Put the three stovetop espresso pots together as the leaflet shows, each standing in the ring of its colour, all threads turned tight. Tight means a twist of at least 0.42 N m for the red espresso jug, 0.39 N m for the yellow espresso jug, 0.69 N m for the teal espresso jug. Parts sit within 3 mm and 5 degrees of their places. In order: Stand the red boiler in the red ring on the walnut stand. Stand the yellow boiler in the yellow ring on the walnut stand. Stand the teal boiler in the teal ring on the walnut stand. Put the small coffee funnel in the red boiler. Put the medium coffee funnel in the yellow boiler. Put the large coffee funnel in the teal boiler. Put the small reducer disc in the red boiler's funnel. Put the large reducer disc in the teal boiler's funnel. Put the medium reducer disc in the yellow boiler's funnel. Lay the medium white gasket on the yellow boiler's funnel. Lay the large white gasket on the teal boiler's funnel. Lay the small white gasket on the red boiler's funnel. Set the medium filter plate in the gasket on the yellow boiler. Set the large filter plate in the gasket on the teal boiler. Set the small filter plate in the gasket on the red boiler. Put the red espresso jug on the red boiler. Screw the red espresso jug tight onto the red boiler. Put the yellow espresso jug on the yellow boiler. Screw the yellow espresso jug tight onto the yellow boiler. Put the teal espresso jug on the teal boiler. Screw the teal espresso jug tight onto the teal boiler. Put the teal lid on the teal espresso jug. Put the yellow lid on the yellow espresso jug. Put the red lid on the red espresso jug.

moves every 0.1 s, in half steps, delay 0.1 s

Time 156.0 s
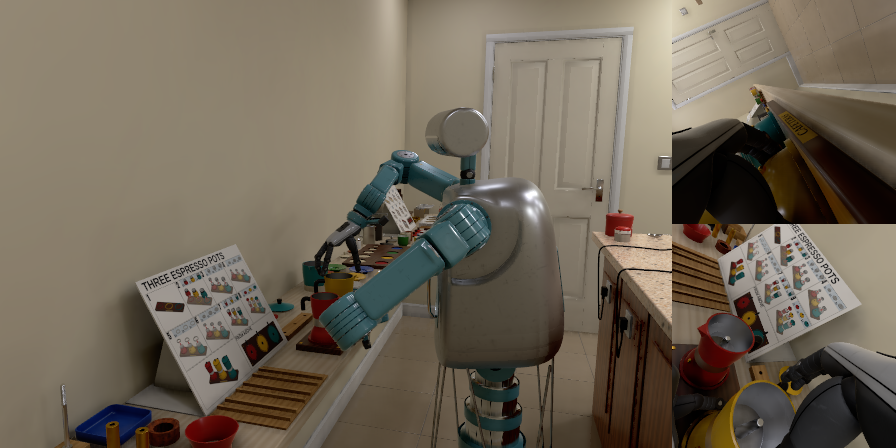C509 R504591628501600501409501458096t515491624i523601626m506603625e557522700 L505625627424534556441500419076t514499624i523407626m506410626e507590514

R498500501498430501500
R498500501498430501500
R498500501500430500500e490560512
R498500501500426500500
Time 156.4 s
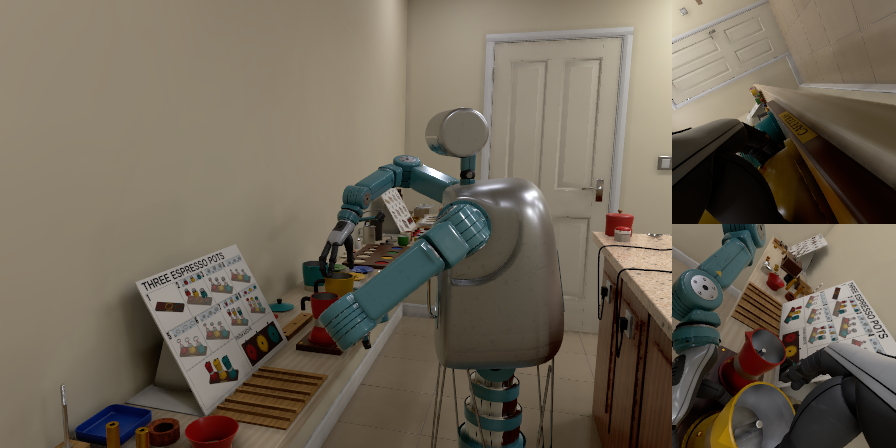C509 R504591628500600500443500418096t515491624i523601626m506603625e560526704 L505625627424533556441500419076t514499624i523407626m506410626e507590514

R501502502500416500500
R500502500500406500500
R499502498500396500500e444534450
R499500498500390500500
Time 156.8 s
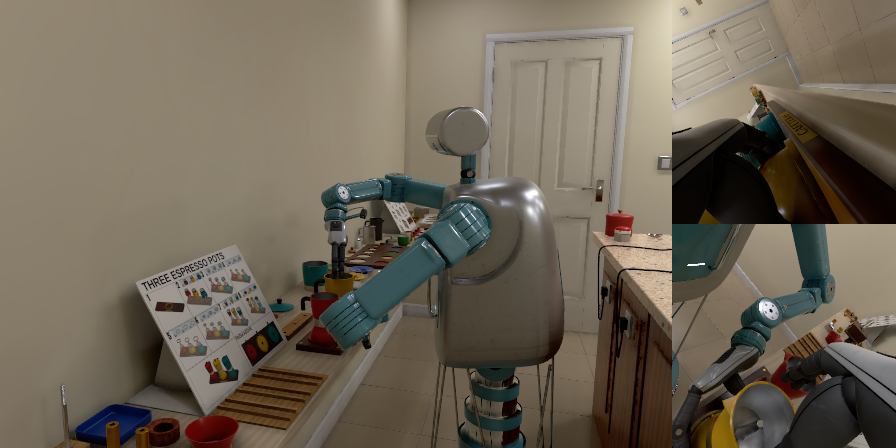C509 R504591629500600500503500400095t515491624i523601626m506603625e553539702 L505625627424533556441500419076t514499624i523407626m506410626e508590514

R499500498500386500500
R500502500500388500500e437506410
R500508500502408499500
R498516501503434501500t500503500m500498500
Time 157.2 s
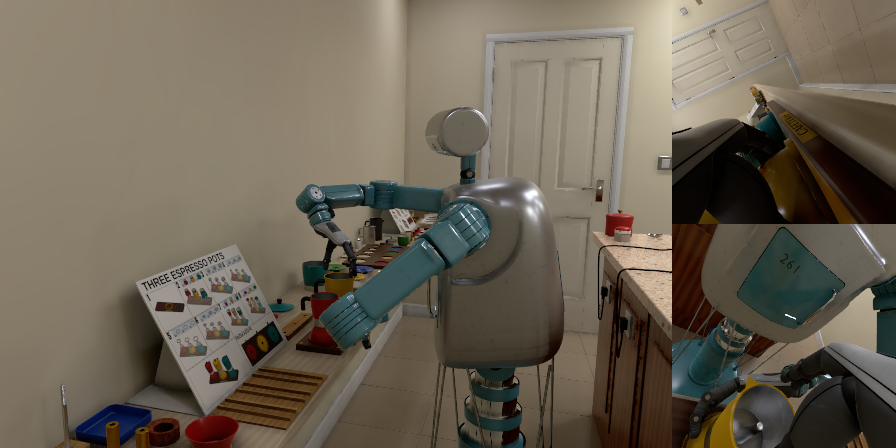C509 R504591628501600498575498434095t515491624i523601626m506603625e540544686 L505625627424533556441500419076t514499624i523407626m506410626e507590514

R498528501503462501500t500509500i501496499m500493500
R500532500t500514500i501492499m500488500
R500526500503498501500t500508500i500491499m500488500
R501514502t500501500i500492499m500495500
